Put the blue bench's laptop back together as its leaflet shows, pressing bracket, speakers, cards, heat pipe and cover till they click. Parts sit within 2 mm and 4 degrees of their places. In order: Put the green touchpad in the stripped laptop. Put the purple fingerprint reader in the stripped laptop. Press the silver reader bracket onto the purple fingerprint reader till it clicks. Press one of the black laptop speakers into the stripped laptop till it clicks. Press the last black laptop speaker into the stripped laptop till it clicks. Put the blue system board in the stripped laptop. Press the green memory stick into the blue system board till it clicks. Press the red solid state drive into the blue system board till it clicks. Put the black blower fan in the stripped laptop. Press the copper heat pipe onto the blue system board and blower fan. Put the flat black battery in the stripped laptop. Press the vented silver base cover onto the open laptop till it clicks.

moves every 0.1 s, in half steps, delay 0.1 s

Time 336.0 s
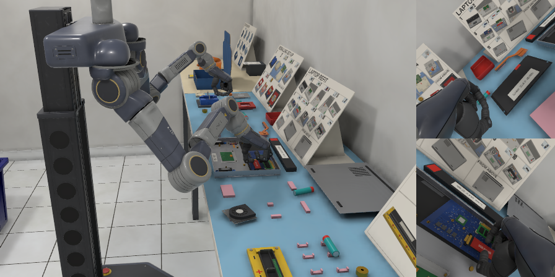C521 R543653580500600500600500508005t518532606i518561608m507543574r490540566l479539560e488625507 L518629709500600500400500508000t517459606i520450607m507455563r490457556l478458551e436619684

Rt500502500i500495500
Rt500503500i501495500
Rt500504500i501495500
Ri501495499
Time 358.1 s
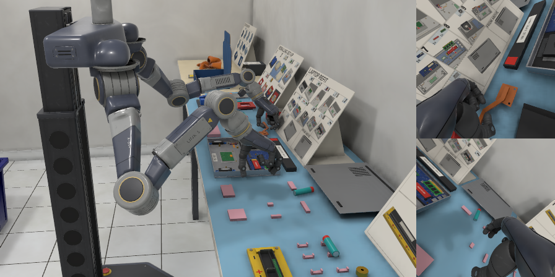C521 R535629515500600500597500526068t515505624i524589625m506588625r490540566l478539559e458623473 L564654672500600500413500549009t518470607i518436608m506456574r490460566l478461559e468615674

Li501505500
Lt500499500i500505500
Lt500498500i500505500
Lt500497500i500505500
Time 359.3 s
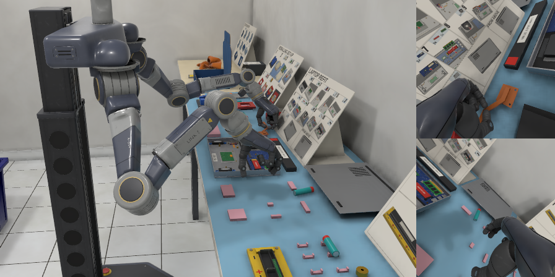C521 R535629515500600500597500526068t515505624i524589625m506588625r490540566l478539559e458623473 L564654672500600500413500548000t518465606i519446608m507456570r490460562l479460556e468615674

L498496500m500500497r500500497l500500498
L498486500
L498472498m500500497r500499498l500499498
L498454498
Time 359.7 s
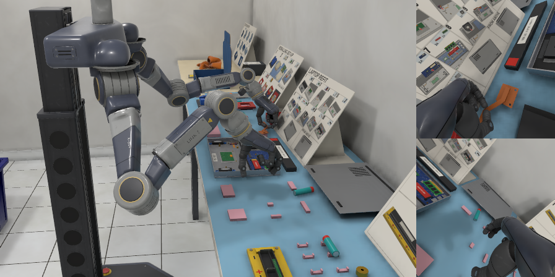C521 R536629515500600500597500526068t515505624i524589625m506588625r490540566l478539559e458623473 L564651672500600500412500548000t518465607i519446608m507456566r490460559l479460553e468614674

L494442496e503480516
L475454477502500500500i501504498m500499499r500499499
L458476454504502502500
L464490426506502502500
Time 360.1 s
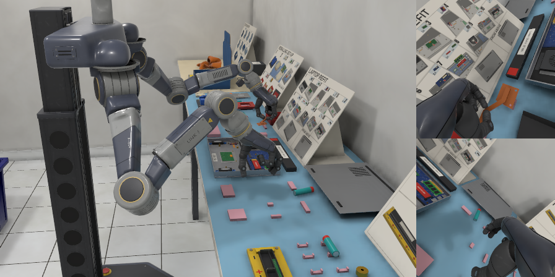C521 R536629515500600500597500526068t515505624i524589625m506588625r490540566l478539559e458623473 L561643668500600501413499549000t518465607i519446608m507456564r490459558l478459552e467613677

L481496405506500502500
L491500396504500504500
L493500396504502504500e517506479
L493498396506502502500e521502479
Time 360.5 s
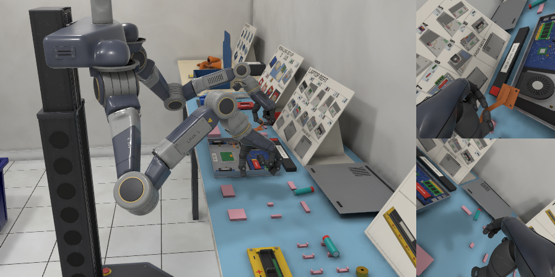C521 R536629515500600500597500526068t515505624i524589625m506588625r490540566l478539559e458623473 L557642647498600505413496549000t518465607i519446608m507455564r490458558l478459552e465618673

L491498396506500502500e525502473
L491498398504500502500e529500471
L491500400504502502500e533498470
L492506412504502502500
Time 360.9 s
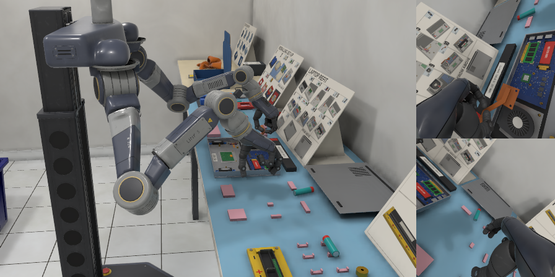C521 R535629515500600500597500526068t515505624i524589625m506588625r490540566l478539559e458623473 L555642625497600509413493549000t518465607i519446608m507455564r490458558l478459552e471619667

L493512430504500500500
L496518460
L497524488
L496516500
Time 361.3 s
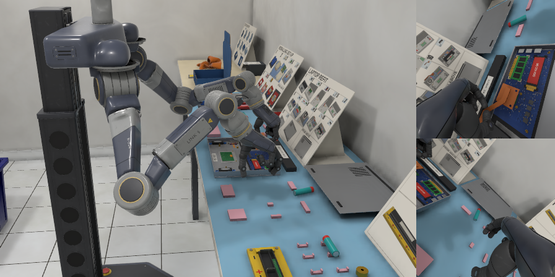C521 R536629515500600500597500526068t515505624i524589625m506588625r490540566l478539559e458623473 L555646612496599512413491549000t518465607i519446608m507455564r490458558l478459552e474620661

L498504502t501495497i500504499r499499500
hold
hold
L496502500500500498500
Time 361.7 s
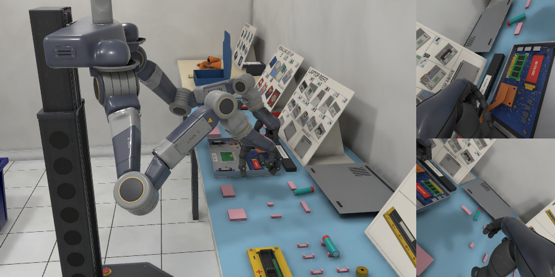C521 R536629515500600500597500526068t515505624i524589625m506588625r490540566l478539559e458623473 L555647612497599512413491549000t518465607i519446609m507455564r490458558l478459552e474620661

L494508502500498496500
L496512502500498496500
L498512500
L498506502502500498500
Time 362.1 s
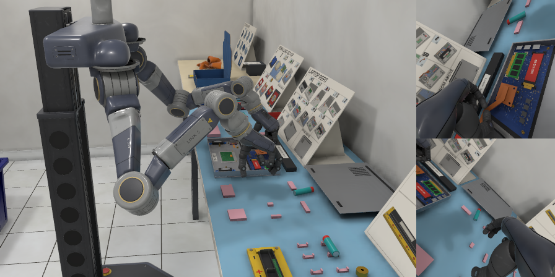C521 R535629515500600500597500526068t515505624i524589625m506588625r490540566l478539559e458623473 L554650612499599511413493549000t518465607i519446609m507455564r489458558l478459552e472622661

hold
hold
hold
L498500500
L498500500498502500500
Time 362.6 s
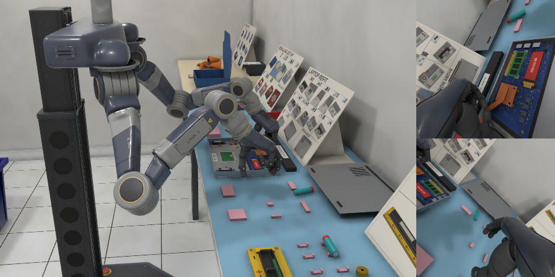C521 R536629515500600500597500526068t515505624i524589625m506588625r490540566l478539559e458623473 L554650612499599512413493549000t518465607i519446609m507455564r489458558l478459552e472623661

L498500500
L498500502500502498500
L496500500500502498500
L496500500498502498500
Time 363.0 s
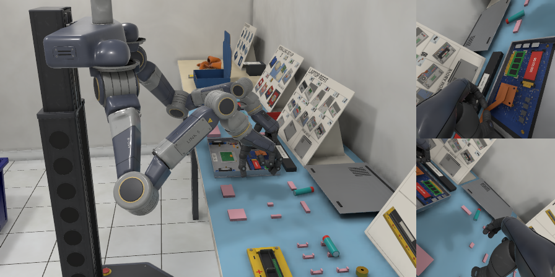C521 R536629515500600500597500526068t515505624i524589625m506588625r490540566l478539559e458623473 L554650612500599512414494550000t518465607i519446609m507455564r489458558l478459552e471623661

L498500500498504498500
hold
hold
hold
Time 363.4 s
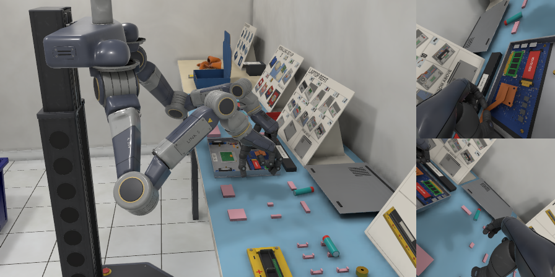C521 R536629515500600500597500526068t515505624i524589625m506588625r490540566l478539559e458623473 L554651612501599511415495552000t518465607i519446609m507455564r489458558l478459552e470624661

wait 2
L498498502500500498500
L498498502502500496500
L496500500502500496500
L496500500500500496500
hold
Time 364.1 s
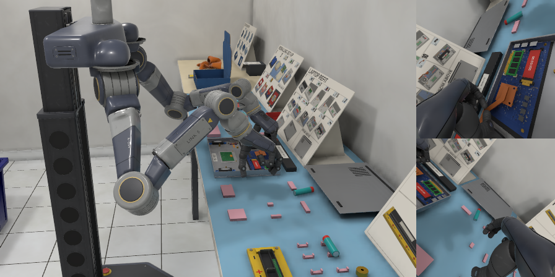C521 R536629515500600500597500526068t515505624i524589625m506588625r490540566l478539559e458623473 L554651612503599511414497552000t518465607i519446609m507455564r489458558l478459552e469624661

L498502500500500498500
L498504500t501496498i501503498
L498504502t500499499i500501499
Lt500501500i500499500
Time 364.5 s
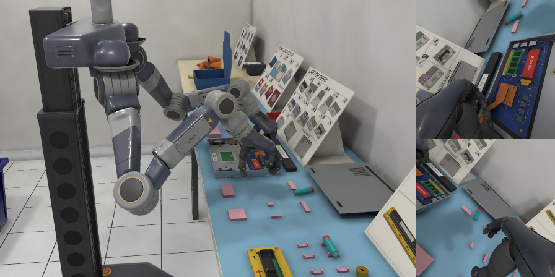C521 R536629515500600500597500526068t515505624i524589625m506588625r490540566l478539559e458623473 L554651612505599511414498552000t518465607i519446609m507455564r489458558l478459552e468625661

Lt500502500i500497500
Lt500504500i499496500
Lt500503500i499493500m500501503r500500502l500500502
Lt499500500i499495500m500500506
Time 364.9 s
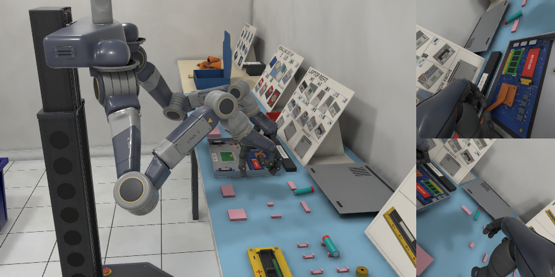C521 R535629515500600500597500526068t515505624i524589625m506588625r490540566l478539559e458623473 L554652612505599511414498552003t518467607i519444608m507455564r489458558l478459552e468625661

Lt500498500m500500506r501503504l501502505
Li500498500m500500505r501502504l501502503
Lm500500502l501501503
Lm500501501r500500502
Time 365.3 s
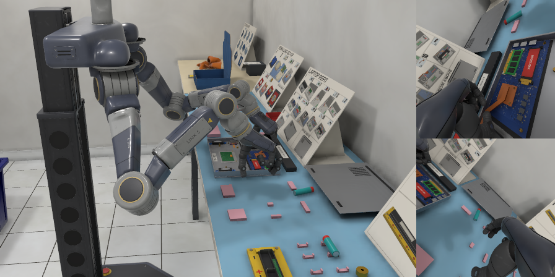C521 R535629515500600500597500526068t515505624i524589625m506588625r490540566l478539559e458623473 L554652612505599511414498552005t518467607i518440608m507456571r490460562l479461557e468625661

hold
hold
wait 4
L498490498t499495499i500505500m499500503r500500502l500500502
L496482492498496500500
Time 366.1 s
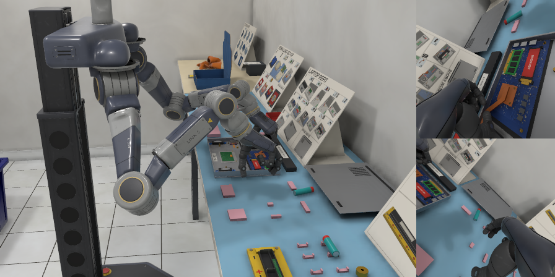C521 R535629515500600500597500526068t515505624i524589625m506588625r490540566l478539559e458623473 L554651612505599511414498552004t518467607i518439608m507457572r490460564l479461558e468625661

L489486479494490502500t500496500i501505500
L484494467490486502500i501505500
L482498463488482503500i500505500
L482500465488482503500t500499500i500505500e499506486
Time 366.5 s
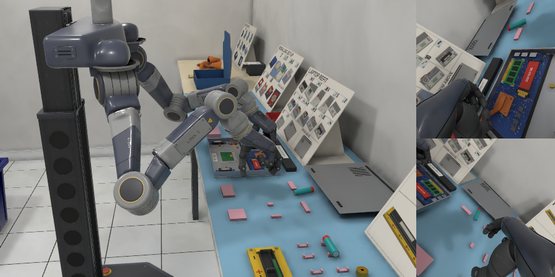C521 R536629515500600500597500526068t515505624i524589625m506588625r490540566l478539559e458623473 L552649607503600506410500544000t518462607i519446608m506457574r490460566l479461560e469626659

L487502473492486502500t500497500
L491506480494492502500t500496500
L493512488496496502500t500500499i500501499
L496516496t500498498i501504498m500500499r500500499l500500499
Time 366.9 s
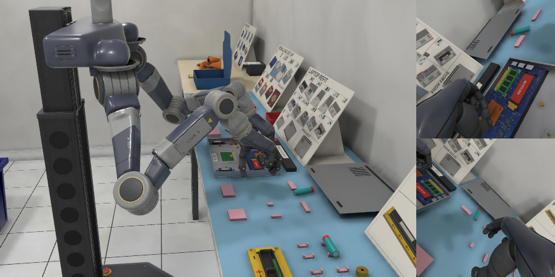C521 R536629515500600500597500526068t515505624i524589625m506588625r490540566l478539559e458623473 L549651600500600500407500536000t517460607i519448609m506457574r490460566l479461560e468628656

L498516500t500496497i501505497m500500497r500500497l501500497
L498514502t501496498
Lm500500497r500500497l501500497
L498502502m500500497r500500497l500500497
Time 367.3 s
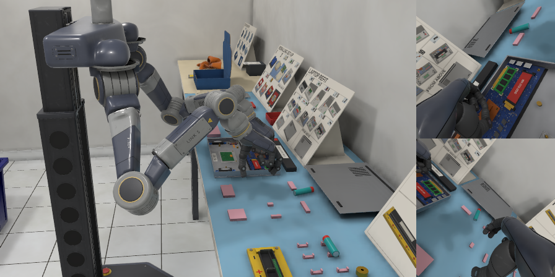C521 R535629515500600500597500526068t515505624i524589625m506588625r490540566l478539559e458623473 L549653600500600500407500536000t517460606i519450607m506457572r490460563l479461557e467629655

L498490502m500500497
L498474502m500500497r500500497l500500498
L498452502m500500497r499499498l500499498
L498438502m500500497
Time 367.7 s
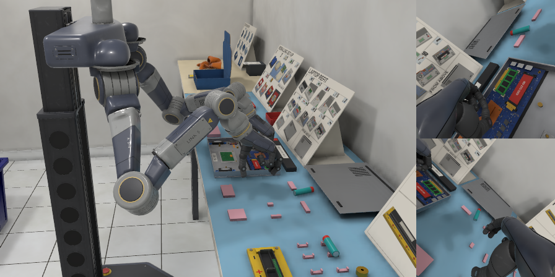C521 R536629515500600500597500526068t515505624i524589625m506588625r490540566l478539559e458623473 L549650600500600500407500536000t518460606i519450607m506457568r491460560l479461554e468628656

L498444500m500499498r500499499l500499499
L498460500m500499498r500499499l500499499
L498478500r500499499
L498492500r500499499
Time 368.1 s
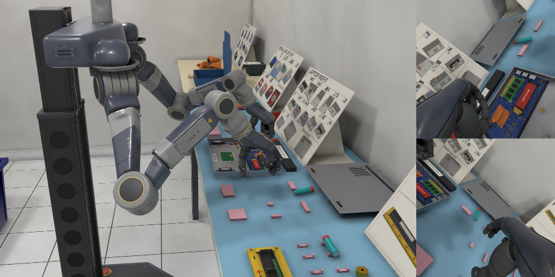C521 R536629515500600500597500526068t515505624i524589625m506588625r490540566l478539559e458623473 L549639600500600500407500536000t518460606i519450607m506456565r490459558l478459553e473624657

hold
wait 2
Lt500500504i500499504m500501504
Lt501515514i497481516m499502521r500500501
Lt497534518i499462518m498482548r500501502l500500502
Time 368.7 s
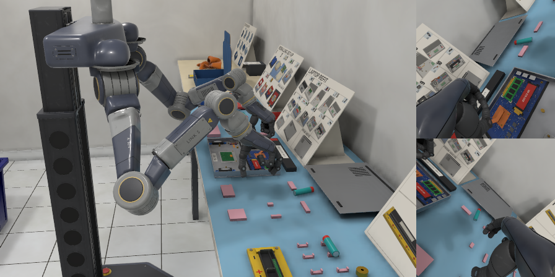C521 R536629515500600500597500526068t515505624i524589625m506588625r490540566l478539559e458623473 L549639600500600500407500536000t518461609i519448611m506457567r490458558l478459552e474623657

Lt498546512i504459512m499449554r500501506l500501503
Lt500534504i504470502m500439536
Lt500518499i505482498m502456512l501501505
Lt499507498i503490497m502480500r500500502
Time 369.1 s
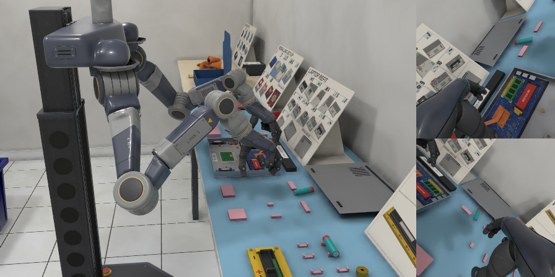C521 R536629515500600500597500526068t515505624i524589625m506588625r490540566l478539559e458623473 L549639600500600500407500536089t517507625i521402627m505405626r490459563l478460555e474623657

Lr500500502l501501503
hold
Lm500499500r500500502l500500501
hold
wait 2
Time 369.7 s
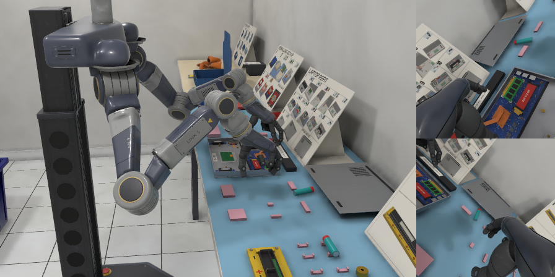C521 R536629515500600500597500526068t515505624i524589625m506588625r490540566l478539559e458623473 L549639600500600500407500536096t515512623i523399626m507394625r490459566l479461560e473623657

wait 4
L495498514500498500500t500497501i500499500m500503500
L491498528500494500500
L488500551500490500500m500503500e477506521
L485500569500488500500
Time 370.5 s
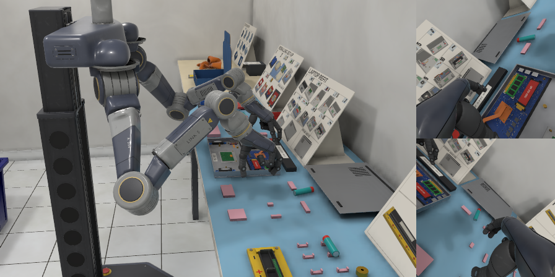C521 R536629515500600500597500526068t515505624i524589625m506588625r490540566l478539559e458623473 L548639607500600500405500532096t515509624i523398626m507396625r490459566l479461560e470624659

L482500583500484500500i500499500
L483498593500482500500
L481498597500482500500
L481498597500482500500
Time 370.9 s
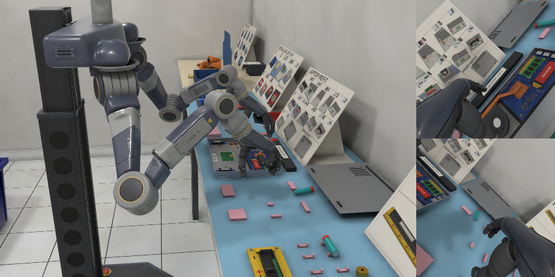C521 R535629515500600500597500526068t515505624i524589625m506588625r490540566l478539559e458623473 L544639627500600500402500519096t515509624i523398626m507397625r490459566l479461560e460628663

L481500597500482500500e459506520
L479500597500482500500
L479500597500482500500
L481498597502482502500
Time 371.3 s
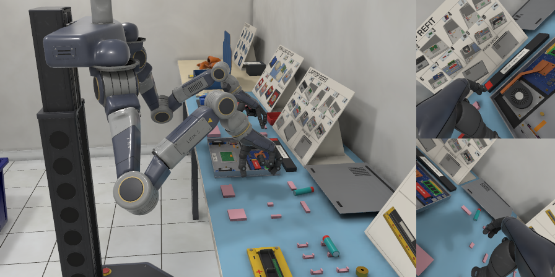C521 R535629515500600500597500526068t515505624i524589625m506588625r490540566l478539559e458623473 L541639646500600499400501507096t515509624i523398626m507397625r490459566l479461560e453630666

L481498597502482502500
L481498597500482500500e475496517
L481500597500482500500
L481500595502482500500
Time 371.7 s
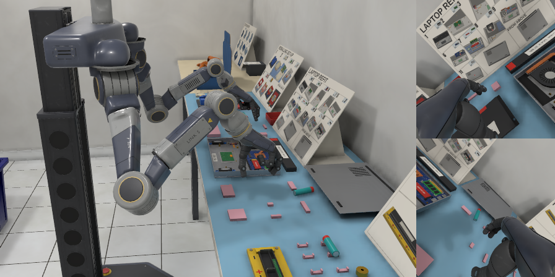C521 R535629515500600500597500526068t515505624i524589625m506588625r490540566l478539559e458623473 L536639670500600500400500491096t515509624i523398626m507397625r490459566l479461560e445630670

L484506583502484500500
L487512567500488500500
L492518536500494500500
L496522510
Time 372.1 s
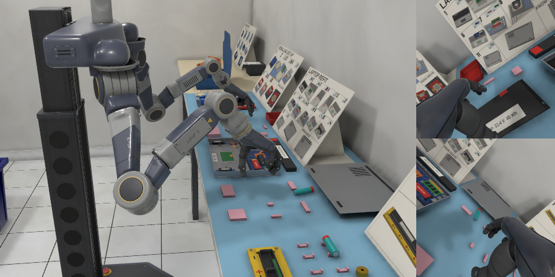C521 R535629515500600500597500526068t515505624i524589625m506588625r490540566l478539559e458623473 L534641685500600499402500482096t515509624i523398626m507397625r490459566l479461560e442630670

L498516500
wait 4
L498498498
hold
L498498498
